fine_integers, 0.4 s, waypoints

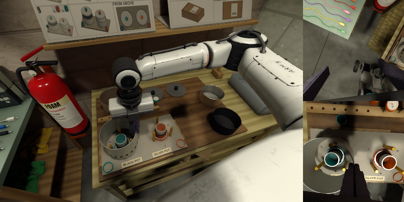R 398 -93 886, 0 0 -100, -23 -97 0, 2. L 350 360 1158, 0 0 -100, 42 -91 0, 128. Base. Head -26 47. Camera 142 -35 1323, 61 -30 -73, -44 -90 0
39797,-9272,88631,-31184,3675,35,202,34993,36009,115798,30634,6795,-1,12800,0,0,0,-4550,8201

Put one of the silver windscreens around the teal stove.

39841,-9285,86122,-31157,3668,-21,297,34986,36012,115798,30635,6794,-2,12800,-2,-2,-2,-4548,8196
